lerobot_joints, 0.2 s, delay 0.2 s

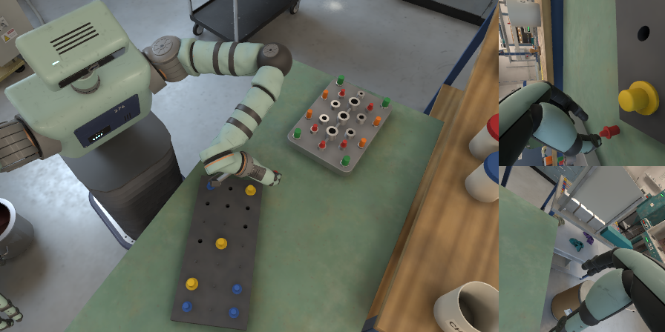R joints 155 95 -93 103 -123 116 -169, 508 -325 334, 0 0 -100, 98 -21 0, 81, tips 13 -10 103, 18 89 104, 3 90 105. L joints 115 62 -94 118 117 -143 135, 536 249 56, -18 62 -76, -96 -27 0, 13, tips 13 -21 105, 13 -58 105, 5 -37 62. Torso joints 101. Base. Camera 845 -125 908, -37 35 -86, 68 74 1
{"right_j1.pos": 155.5, "right_j2.pos": 94.9, "right_j3.pos": -93.3, "right_j4.pos": 103.3, "right_j5.pos": -123.0, "right_j6.pos": 116.5, "right_j7.pos": -169.1, "right_grip.pos": 100, "right_thumb_x.pos": 12.7, "right_thumb_y.pos": -10.3, "right_thumb_z.pos": 103.3, "right_index_x.pos": 17.8, "right_index_y.pos": 89.0, "right_index_z.pos": 104.3, "right_middle_x.pos": 3.4, "right_middle_y.pos": 89.6, "right_middle_z.pos": 105.3, "left_j1.pos": 114.8, "left_j2.pos": 61.9, "left_j3.pos": -93.5, "left_j4.pos": 118.2, "left_j5.pos": 117.0, "left_j6.pos": -143.2, "left_j7.pos": 135.3, "left_grip.pos": 17, "left_thumb_x.pos": 12.8, "left_thumb_y.pos": -21.1, "left_thumb_z.pos": 104.6, "left_index_x.pos": 12.9, "left_index_y.pos": -57.6, "left_index_z.pos": 105.4, "left_middle_x.pos": 5.3, "left_middle_y.pos": -36.5, "left_middle_z.pos": 62.1, "t1.pos": 101.4, "forward.pos": 0.0, "left.pos": 0.0, "turn_left.pos": 0.0}

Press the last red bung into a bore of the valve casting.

{"right_j1.pos": 155.5, "right_j2.pos": 94.9, "right_j3.pos": -93.3, "right_j4.pos": 103.3, "right_j5.pos": -123.0, "right_j6.pos": 116.5, "right_j7.pos": -169.1, "right_grip.pos": 100, "right_thumb_x.pos": 12.6, "right_thumb_y.pos": -10.3, "right_thumb_z.pos": 103.3, "right_index_x.pos": 17.8, "right_index_y.pos": 89.0, "right_index_z.pos": 104.3, "right_middle_x.pos": 3.4, "right_middle_y.pos": 89.6, "right_middle_z.pos": 105.3, "left_j1.pos": 113.0, "left_j2.pos": 63.0, "left_j3.pos": -93.3, "left_j4.pos": 119.1, "left_j5.pos": 114.7, "left_j6.pos": -142.5, "left_j7.pos": 134.8, "left_grip.pos": 17, "left_thumb_x.pos": 12.7, "left_thumb_y.pos": -20.3, "left_thumb_z.pos": 104.4, "left_index_x.pos": 12.8, "left_index_y.pos": -58.2, "left_index_z.pos": 105.1, "left_middle_x.pos": 5.7, "left_middle_y.pos": -37.1, "left_middle_z.pos": 62.3, "t1.pos": 101.4, "forward.pos": 0.1, "left.pos": 0.1, "turn_left.pos": 0.0}
